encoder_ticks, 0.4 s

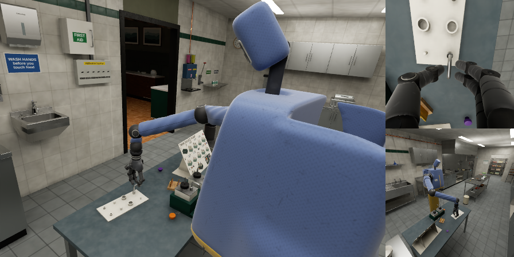R joints 78 20 -101 72 -73 -6 140, 866 -90 85, 0 0 -100, 100 3 0, 24, tips 0 -24 177, 15 22 178, -15 23 178. Torso joints 909. Base. Camera -170 581 921, 62 -71 -34, -73 -68 8
2939,2279,901,2865,1222,1979,3636,24,0,-24,177,15,22,178,-15,23,178,909,0,0,2048

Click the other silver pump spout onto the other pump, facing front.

2935,2279,900,2862,1227,1976,3634,24,0,-24,176,15,22,178,-15,23,178,909,0,0,2048
